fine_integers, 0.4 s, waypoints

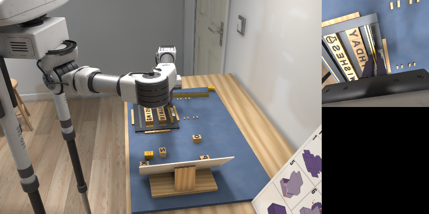R 565 247 57, 0 1 -100, 96 29 0, 7. Base. Camera 744 -839 677, -16 85 -50, 98 18 -3
56548,24653,5707,-18698,-25194,-82,748,0,0,0

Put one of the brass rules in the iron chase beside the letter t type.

56548,24653,5107,-18658,-25274,60,0,-42,-39,-1
